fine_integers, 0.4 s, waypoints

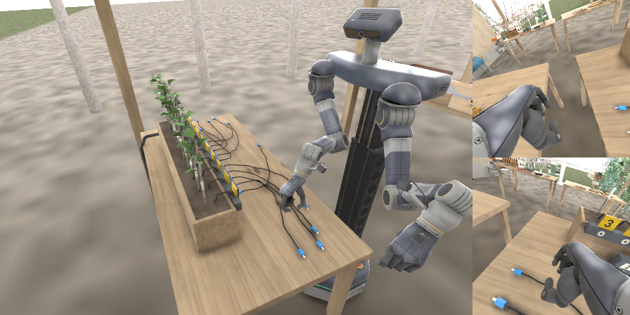R 490 214 131, 2 39 -92, 100 -6 0, 15, tips 17 26 106, 17 68 108, 7 43 74, -10 40 66, -21 39 59. L 425 541 221, 10 -28 -96, -94 -34 0, 15, tips 17 -26 107, 17 -68 107, 6 -44 74, -10 -40 66, -22 -39 60. Base. Camera 945 792 854, -30 -78 -55, -92 39 -5
48982,21380,13146,-20719,-19432,-4162,1525,1701,2568,10621,1717,6848,10800,651,4337,7422,-974,3991,6608,-2143,3874,5930,42466,54143,22107,24140,-16923,3665,1543,1727,-2551,10675,1733,-6830,10739,645,-4358,7393,-962,-4021,6558,-2151,-3919,5950,0,0,0

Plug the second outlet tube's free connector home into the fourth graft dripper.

48944,21328,13157,-20709,-19423,-4169,1542,1662,2594,10630,1712,6878,10760,654,4343,7285,-979,3999,6465,-2124,3876,5939,42434,54076,22143,24145,-16894,3666,1524,1727,-2546,10674,1735,-6836,10735,647,-4353,7285,-962,-4013,6513,-2129,-3882,5928,-42,5749,30
